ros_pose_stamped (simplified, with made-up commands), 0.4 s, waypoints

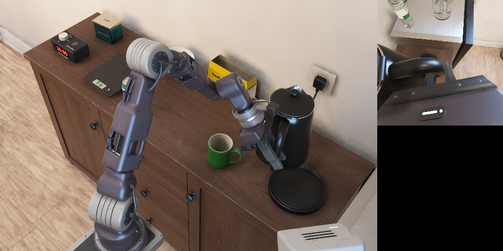R 525 -173 227, 13 -58 -81, -94 -33 9, 23. Camera -147 -464 1134, 50 45 -74, 66 -75 -2
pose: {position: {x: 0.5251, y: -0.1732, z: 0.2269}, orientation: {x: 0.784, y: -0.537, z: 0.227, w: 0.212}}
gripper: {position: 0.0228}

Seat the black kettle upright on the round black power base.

pose: {position: {x: 0.5105, y: -0.2325, z: 0.1793}, orientation: {x: 0.728, y: -0.612, z: 0.216, w: 0.223}}
gripper: {position: 0.0000}
